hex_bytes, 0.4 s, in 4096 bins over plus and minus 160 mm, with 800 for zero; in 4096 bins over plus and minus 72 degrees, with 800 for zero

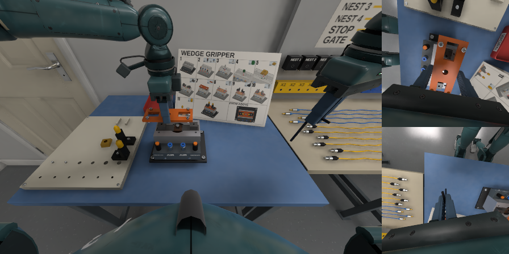R 274 176 219, -1 100 3, -93 0 -36, 4. L -70 233 317, 1 100 0, 0 0 100, 59. Base. Head 0 43. Camera 1245, 0 68 73, 100 0 0

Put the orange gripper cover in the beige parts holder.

8017FC800800800800FFFD508DE7E28008008008E7800800800800800
